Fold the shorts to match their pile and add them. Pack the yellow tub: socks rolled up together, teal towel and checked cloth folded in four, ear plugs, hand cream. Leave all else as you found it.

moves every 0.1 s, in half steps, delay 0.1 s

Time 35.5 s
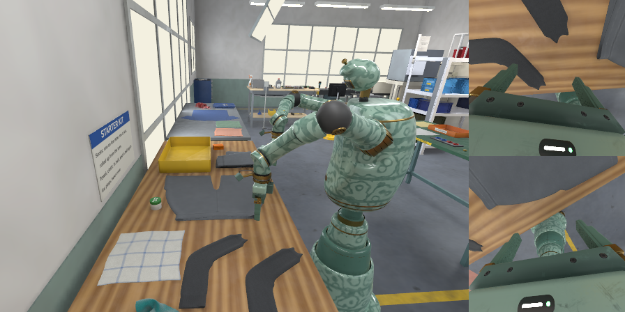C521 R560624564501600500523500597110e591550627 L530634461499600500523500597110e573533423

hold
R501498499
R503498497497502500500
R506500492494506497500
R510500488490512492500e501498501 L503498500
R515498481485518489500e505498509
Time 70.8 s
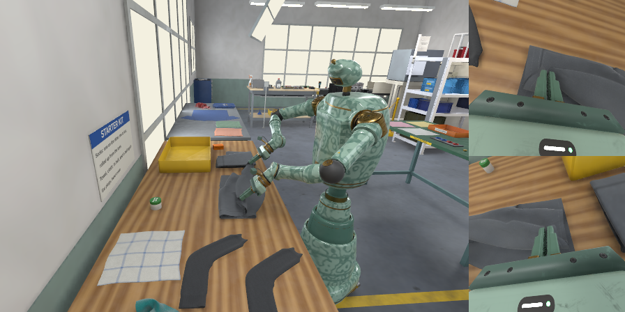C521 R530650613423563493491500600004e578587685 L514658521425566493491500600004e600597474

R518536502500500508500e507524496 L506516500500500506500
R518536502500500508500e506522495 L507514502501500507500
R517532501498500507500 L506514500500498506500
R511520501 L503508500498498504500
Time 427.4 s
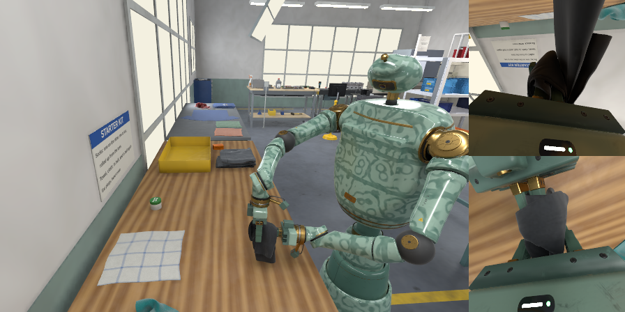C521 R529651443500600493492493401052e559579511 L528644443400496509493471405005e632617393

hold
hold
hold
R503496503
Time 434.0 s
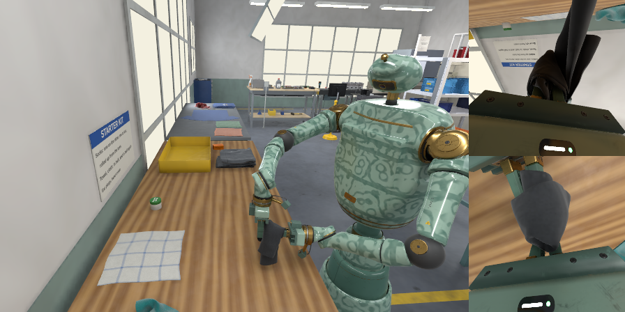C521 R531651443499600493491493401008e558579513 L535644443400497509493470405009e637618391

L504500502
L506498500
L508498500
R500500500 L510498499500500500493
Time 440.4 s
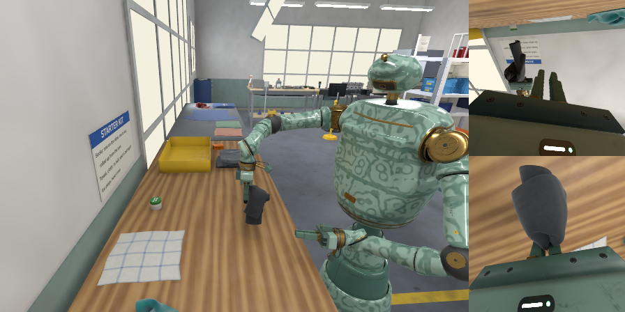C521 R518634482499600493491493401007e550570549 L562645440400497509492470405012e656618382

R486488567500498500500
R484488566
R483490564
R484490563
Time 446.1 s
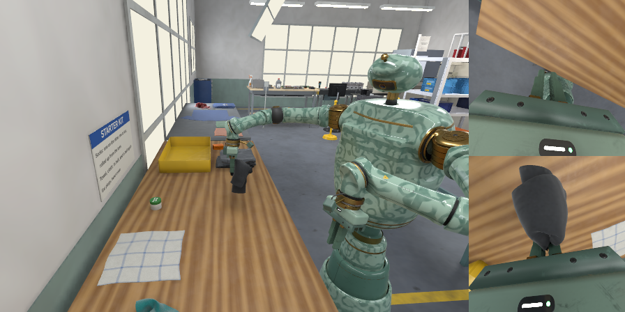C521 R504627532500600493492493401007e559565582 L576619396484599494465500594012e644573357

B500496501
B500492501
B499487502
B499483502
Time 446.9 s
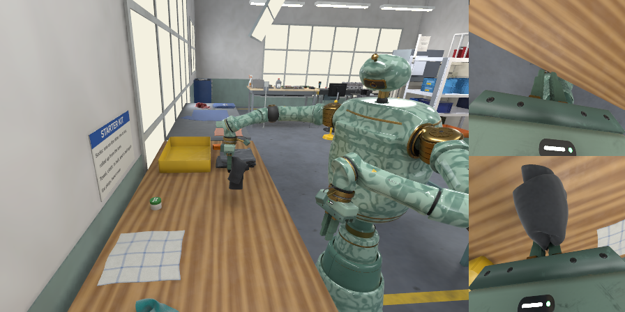C521 R499627541500600493494493400007e555565591 L574619406484599494464500593012e642573367

B498463506
B498460506
B498457506
B498454506
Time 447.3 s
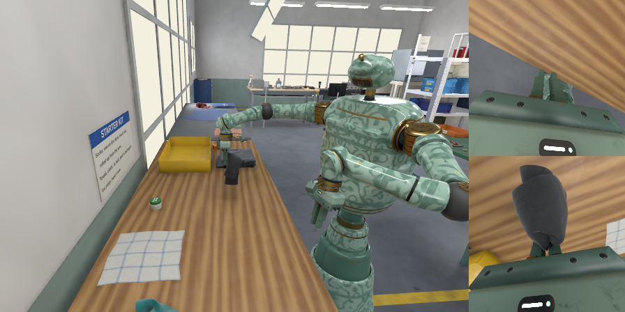C521 R494627554500600493495493400007e549565604 L570619420484598493462500593012e639573382

B498451507
B498448508
B498447508
B497445508
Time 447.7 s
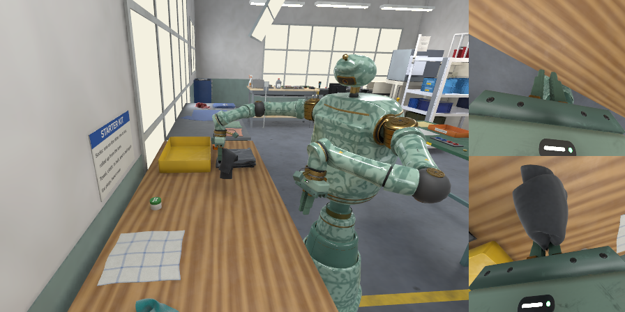C521 R485627571500600493497493400007e540565622 L565619439484598493460500592012e635573402

B497443508
B498442508
B498442508
B497441509
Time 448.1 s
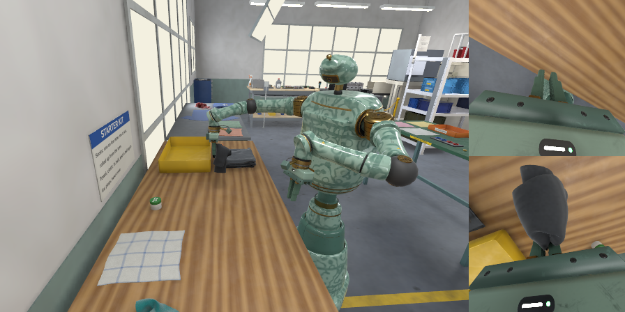C521 R476627591500600493500493400007e529565643 L558619461484598493458500591012e629573425

B497441509
B498441508
B498441508
B497442509
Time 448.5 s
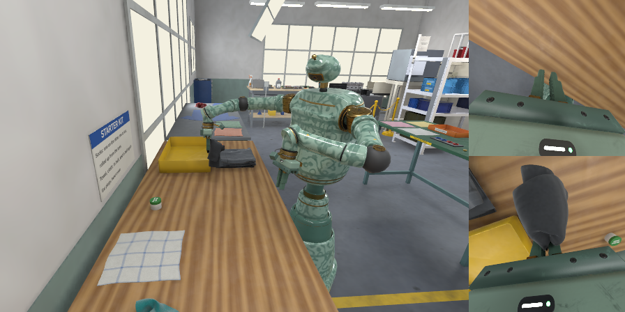C521 R465627611501600493502493400007e517565664 L551619483485598492456500590012e623573448

B497443508
B498445508
B498447508
B498449507
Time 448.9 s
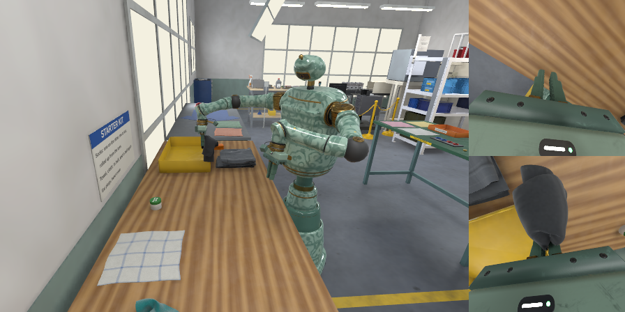C521 R455627629501600493505493400007e505565684 L544619503485598492454500589012e616573471

B498451507
B498453507
B498456506
B498460506
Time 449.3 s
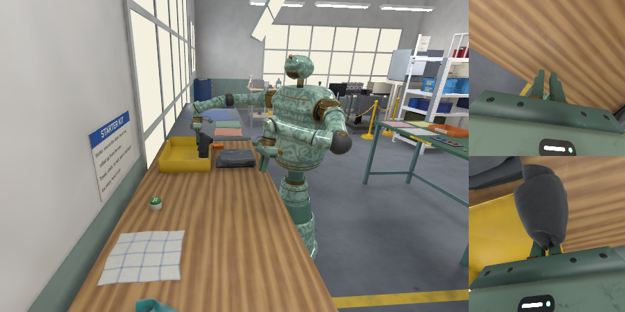C521 R445627645501600493507493401007e494565701 L537619521485598491452500588012e610573491

B498464506
B498467505
B499470504
B499474503
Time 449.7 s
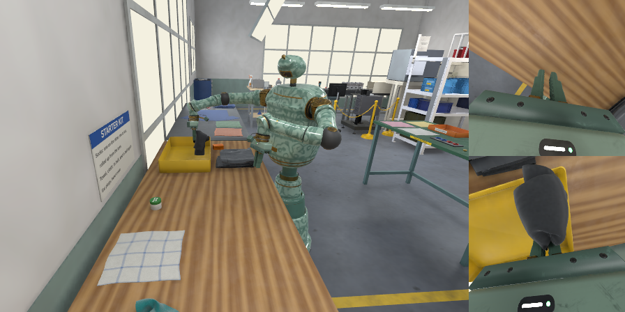C521 R438627656501600493509493401007e486565714 L532619534485598491450500587012e605573506

B499479503
B499483503
B499487502
B500492501
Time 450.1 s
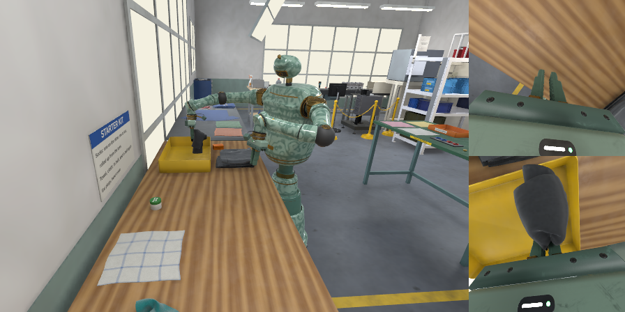C521 R434627663501600493510493401007e480565721 L529619541485599491450500586012e602573514

B500496500
hold
hold
hold
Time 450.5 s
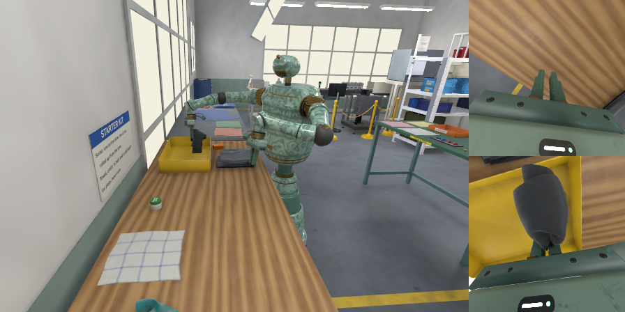C521 R433627664501600493510493401007e479565723 L528619542485599491449500586012e601573516

hold
hold
hold
hold
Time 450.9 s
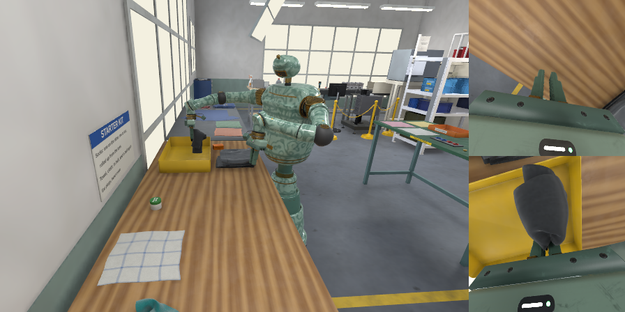C521 R433627664501600493510493401007e479565723 L528619542485599491449500586012e601573516

hold
hold
hold
hold
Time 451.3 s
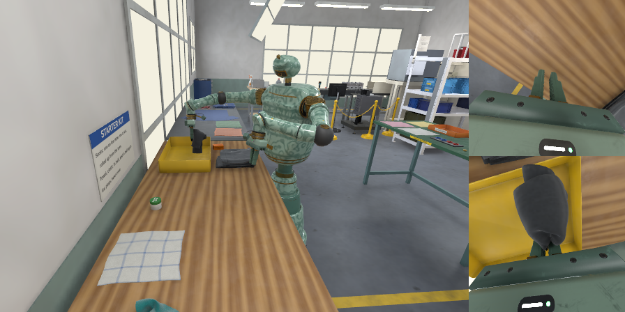C521 R433627664501600493510493401007e479565723 L528619542485599491449500586012e601573516

hold
hold
hold
hold
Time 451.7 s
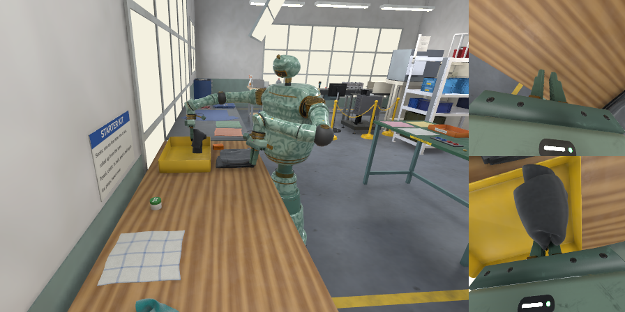C521 R433627664501600493510493401007e479565723 L528619542485599491449500586012e601573516

R497508506
R494520508500500503500
R494524511
R494524511500500503500
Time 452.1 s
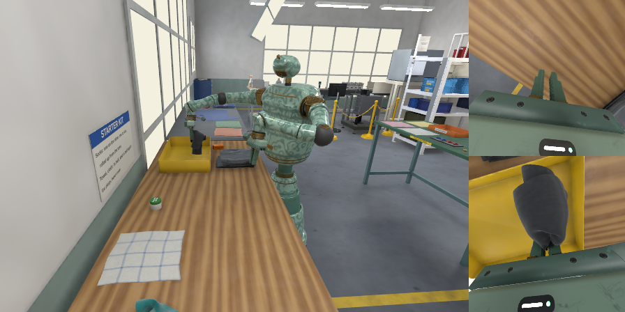C521 R432630665500600493510493401007e480566723 L528619542485599491449500586012e601573516

R494524508500500506500
R494524505
R494524505500500503500
R494526505500500503500
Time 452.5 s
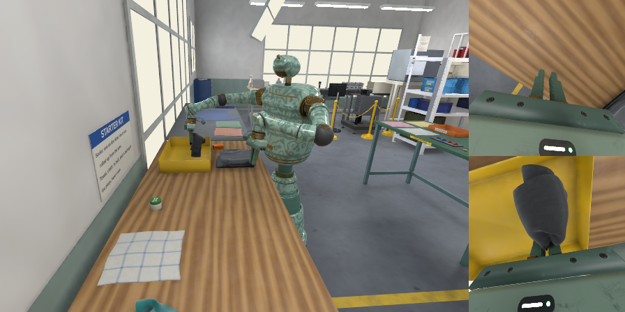C521 R431635667498600493510493401007e480569724 L528619542485598491449500586012e601573516

R494528505500500506500
R496528504
R498528504498500504500
R499528501498500504500
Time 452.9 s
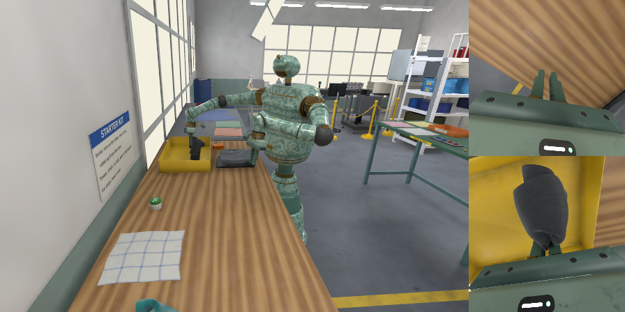C521 R429642668495600492510493401007e480571724 L528619542485598491449500586012e601573516

R499530501500500506500
R499530501
R501530499500500503500
R500530494498500504500
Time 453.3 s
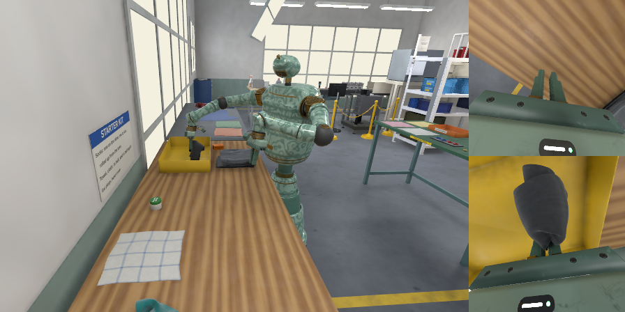C521 R429648668492599492510493401007e481574724 L528619542485599491449500586012e601573516

R502532493498500504500
R502532490497500503500
R503530489497500503500
R502526487496500504500
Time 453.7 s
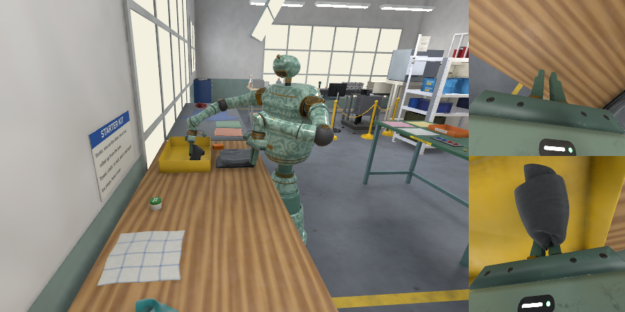C521 R429656666490599491510492401007e481578722 L528619542485598491449500586012e601573516

R502524485493500501500
R502524482492498500500
R504522478493498498500
R502520476494500500500
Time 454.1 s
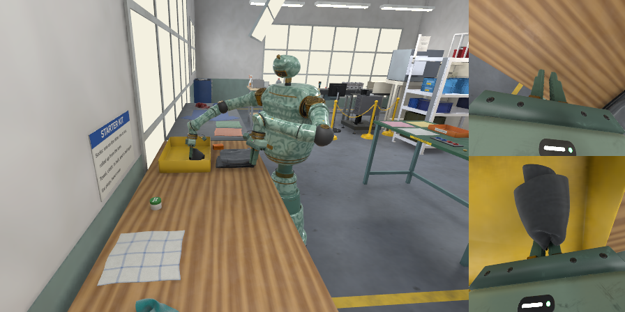C521 R430662662490598486511487401007e482581720 L528619542485598491449500586012e601573516

R502518476493498501500
R502518479492498500500
R502518479489500499500
R501516477489500499500
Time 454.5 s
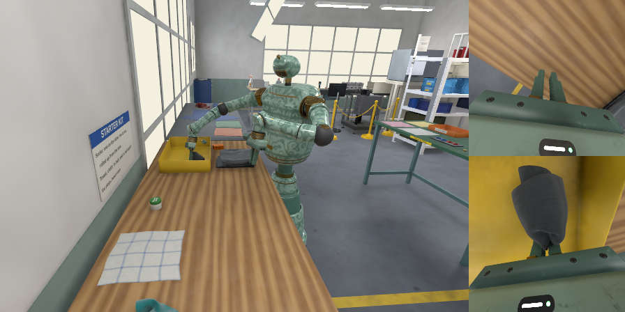C521 R430666657490598480511481402007e482585717 L528619542485598491449500586012e601573516

R502514479489498499500
R502514479489498499500
R504514478489498499500e500508492
R502512479489498499500
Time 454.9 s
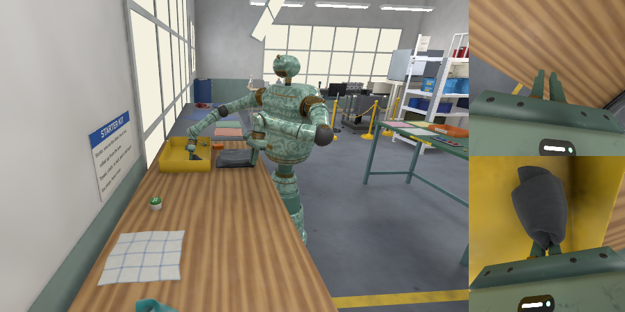C521 R431670652491596472512473404007e483588715 L528619542485598491449500586012e601573516

R501506486493500501500
hold
hold
hold
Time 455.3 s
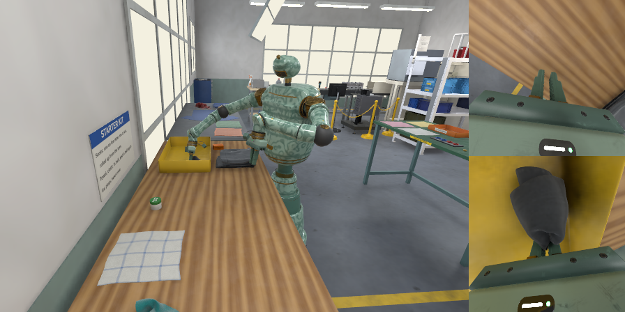C521 R431671650491594468512470406007e483589714 L528619542485598491450500586012e601573516

R501500501493498498500
R501502501485498498500
R500502503483498499500
R500502503483498499500
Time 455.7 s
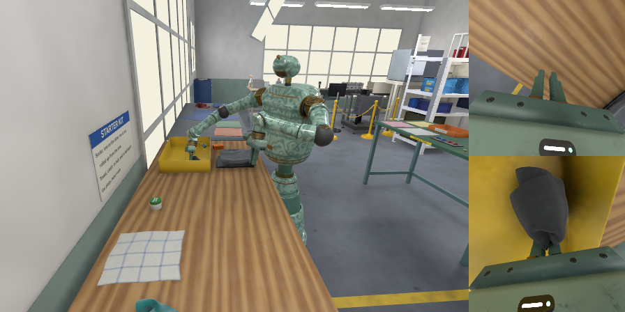C521 R431671650492592462513463408007e484590715 L528619542485599491449500586012e601573516

R500502503480498499500
R500502503479496498500
R500502503479496498500
R501502501480498499500
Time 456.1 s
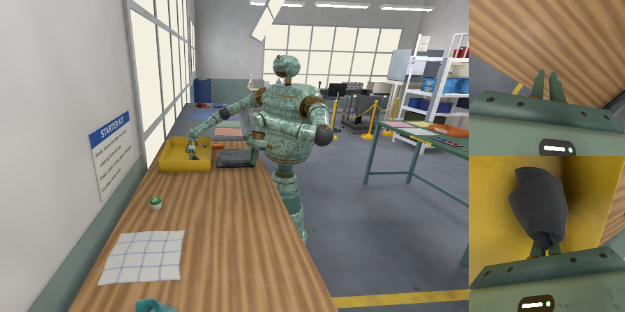C521 R431672650495586449514450415007e486593718 L528619542485599491449500586012e601573516

R501502501480498499500
R500502503480498499500
R500504500482498498500
R500502500485498498500
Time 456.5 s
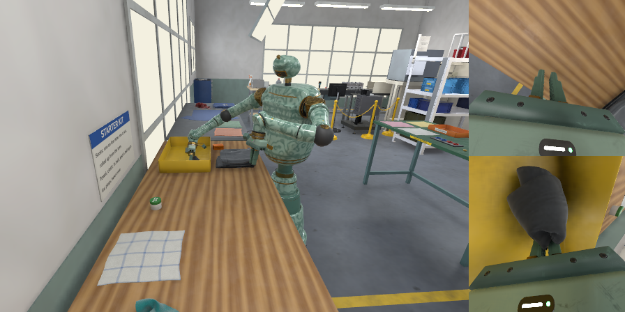C521 R431672651497577437515438423007e488597718 L528619542485598491449500586012e601573516

R501500501490498501500
R501500501
hold
hold
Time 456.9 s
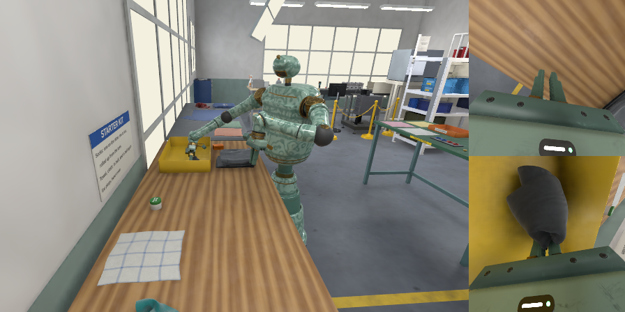C521 R431673651497573432515433427007e490600718 L528619542485598491449500586012e601573516

R502496496501500499513
R502492490500500500526
R503488489
R502492490
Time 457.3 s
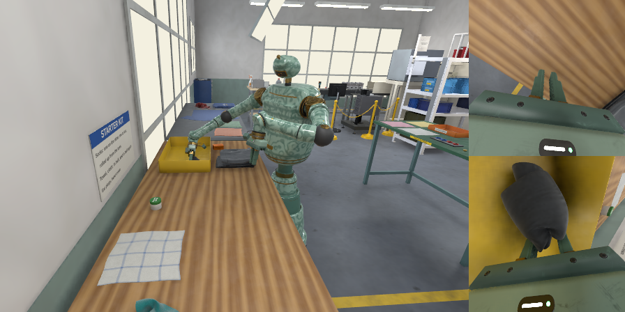C521 R431671649497574432515433427033e489599718 L528619542485598491449500586012e601573516

R489492491
R479494492
R473494495
R470492497500500500505
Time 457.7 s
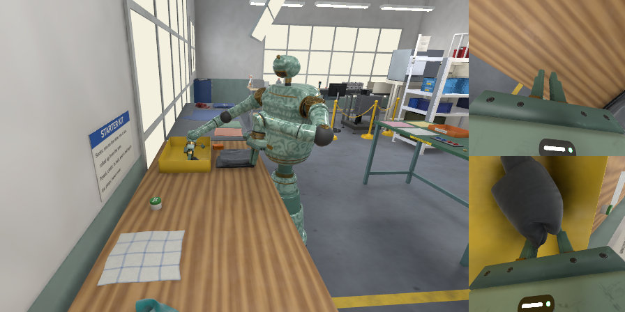C521 R428670648497574432515433427033e488599715 L528619542485598491449500586012e601573516

R472482502
R476474506500500500497
R487482506
hold
